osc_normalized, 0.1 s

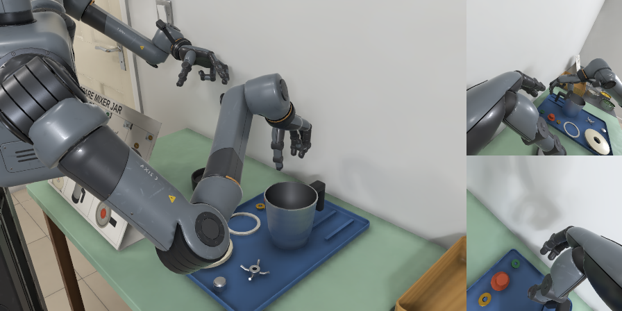R 566 -26 141, 2 -1 -100, 86 50 1, 61, tips 17 8 124, 27 84 125, 6 85 125, -13 40 67. L 442 252 273, -27 -79 -55, -92 38 -9, 96, tips 17 13 122, 29 -106 123, 6 -107 125, -13 -40 67. Base. Camera 140 -845 618, 29 84 -45, 94 -35 -4

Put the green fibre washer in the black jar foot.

[0.021, 0.054, -0.063, 0.003, 0.006, 0.230, 0.17, 0.000, 0.021, 0.000, -0.002, -0.022, 0.000, 0.000, -0.021, 0.000, 0.000, 0.000, 0.000, 0.017, 0.001, -0.168, 0.005, 0.001, 0.000, -1.00, 0.000, 0.000, 0.000, 0.000, 0.000, 0.000, 0.000, 0.000, 0.000, 0.000, 0.000, 0.000, 0.000, 0.000, 0.000]
